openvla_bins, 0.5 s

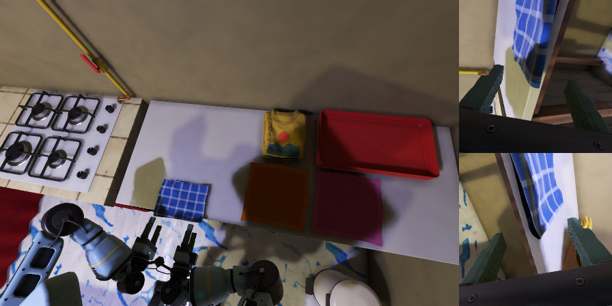R -149 313 835, 17 -74 65, -3 -66 -75, 75. L -304 294 865, 19 -74 64, 4 66 75, 75. Base. Camera 898, -11 -35 -93

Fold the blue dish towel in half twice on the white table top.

134 102 139 126 129 128 175 129 102 139 125 127 128 174 128 128 128
